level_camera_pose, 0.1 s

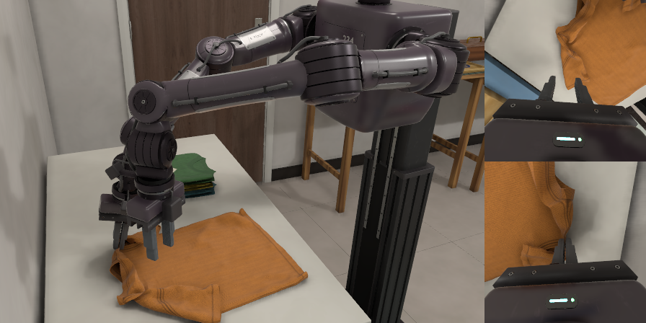R -291 655 872, -22 97 -10, -93 -24 -28, 2. L -149 520 684, 0 100 0, 48 0 88, 38. Base. Camera 685, 1 44 90, 100 -1 0
R427664468478597490407476472002 L463630421500600500548500588038 B500500500

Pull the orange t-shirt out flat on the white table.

R427664468478597490407476472001 L461633423500600500534500594038
